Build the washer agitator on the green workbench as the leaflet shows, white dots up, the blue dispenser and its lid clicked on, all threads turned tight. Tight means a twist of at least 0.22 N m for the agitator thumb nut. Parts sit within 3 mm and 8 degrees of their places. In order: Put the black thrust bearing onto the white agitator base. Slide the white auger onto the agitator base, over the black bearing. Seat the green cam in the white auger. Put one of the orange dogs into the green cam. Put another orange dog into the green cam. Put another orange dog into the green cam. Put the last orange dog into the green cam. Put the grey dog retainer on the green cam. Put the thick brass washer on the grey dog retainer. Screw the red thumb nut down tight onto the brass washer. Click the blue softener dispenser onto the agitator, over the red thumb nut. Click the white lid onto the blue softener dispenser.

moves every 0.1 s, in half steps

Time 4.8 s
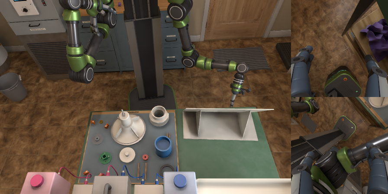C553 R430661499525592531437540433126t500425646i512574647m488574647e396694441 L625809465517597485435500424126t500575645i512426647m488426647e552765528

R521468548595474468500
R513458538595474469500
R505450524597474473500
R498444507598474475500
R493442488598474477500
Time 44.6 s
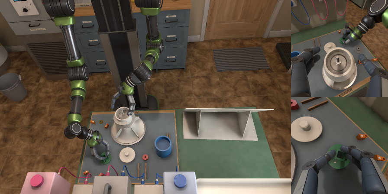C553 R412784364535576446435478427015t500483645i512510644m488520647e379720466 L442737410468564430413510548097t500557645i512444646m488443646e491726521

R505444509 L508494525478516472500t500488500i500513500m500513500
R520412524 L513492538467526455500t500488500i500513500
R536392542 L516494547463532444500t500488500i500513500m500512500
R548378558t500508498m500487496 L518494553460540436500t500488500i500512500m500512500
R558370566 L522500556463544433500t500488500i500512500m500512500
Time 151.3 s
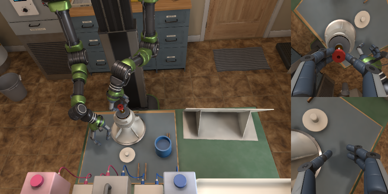C553 R410774384512588455419482444036t500473645i512526647m488526647e380705484 L441731409502600502431503427024t500520644i512479646m488479646e484707495

hold
hold
hold
hold
L501502502
L501506502
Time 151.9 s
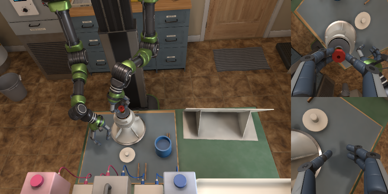C553 R410774384512588455419482444036t500473645i512526647m488526647e380705484 L442732408503600503431504427024t500520644i512479646m488479646e483707494

L503510503
L503512503498500501500
L503512503
L501498502500500500500
hold
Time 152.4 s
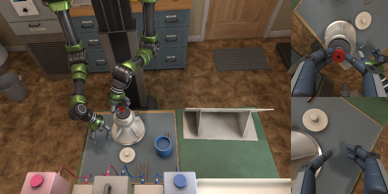C553 R410774384512588455419482444036t500473645i512526647m488526647e380705484 L443734408502600503431504427024t500520644i512479646m488479646e484707495

hold
hold
Lt500492498i500509497m500509497
hold
L501498502498500501500
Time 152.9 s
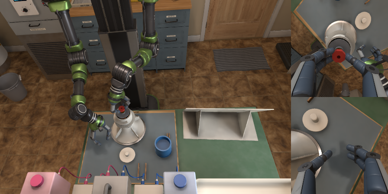C553 R411774384512588455419482444036t500473645i512526647m488526647e380705484 L443733408503600503431504427024t500521644i512480646m488479646e484707495

hold
L501502502
L503502501
L503502503
L501502504
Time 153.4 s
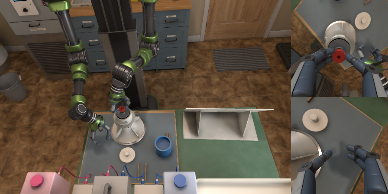C553 R410774384512588455419482444036t500473645i512526647m488526647e380705484 L443733408502600502431503427024t500521644i512480645m488479645e484707495

hold
L500502504
hold
L497500503
hold
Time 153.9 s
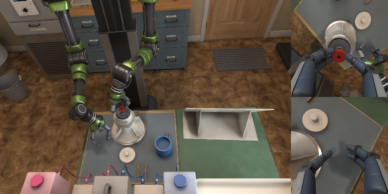C553 R411774383512588455419482444036t500473645i512526647m488526647e380705484 L443734409502600502431503427024t500521644i512480645m488479646e484707496

L498500501
L499500498
L501502497
L502502499
L503500501
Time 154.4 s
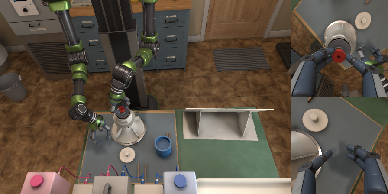C553 R411774384512588455419482444036t500473645i512526647m488526647e380705484 L443734408502600503431503427024t500521644i512480645m488479646e484707495

L501500502
hold
hold
L501498504500528500500
L501498504500560500500
L500500504500592500500
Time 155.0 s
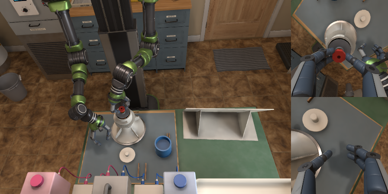C553 R411774384512588455419482444036t500473645i512526647m488526647e380705484 L443734409503600502427504432024t500521644i512480645m488479646e484707495

L499500503500608500500
L500498504500610500500
L499498503501600502500
L499498503499570503500
hold
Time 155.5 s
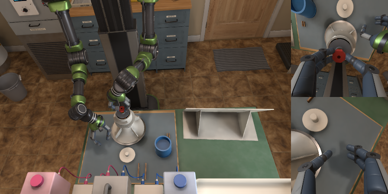C553 R410774383512588455419482444036t500473645i512526647m488526647e380705484 L443734409504600500400504499024t500521644i512480645m488479646e482706487

hold
L501498504500504500500
hold
L501498502
hold
Lt500495499i500504499m500504499
